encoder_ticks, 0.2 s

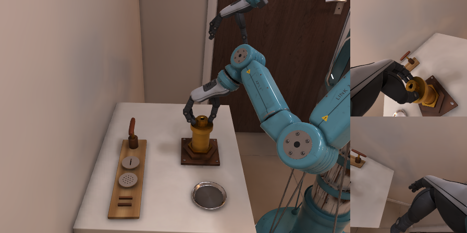R joints 76 27 -75 115 41 -97 79, 468 -67 290, 0 0 -100, 100 0 0, 96, tips 15 -13 123, 21 106 124, 4 106 125. L joints 25 28 -42 115 1 -99 70, 446 202 137, 1 0 -100, -89 -46 0, 35, tips 15 -22 125, 24 -72 126, 6 -72 125. Torso joints 408. Base. Camera 208 888 657, 35 -74 -58, -90 -44 1
2911,2353,1193,3359,2517,943,2942,96,15,-13,123,21,106,124,4,106,125,2332,2372,1570,3361,2056,927,2841,35,15,-22,125,24,-72,126,6,-72,125,408,0,0,2048

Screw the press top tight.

2911,2352,1192,3359,2517,943,2942,96,15,-12,123,21,106,124,4,106,125,2346,2277,1580,3300,1960,791,2957,24,15,-28,125,24,-66,126,6,-67,125,408,0,0,2048
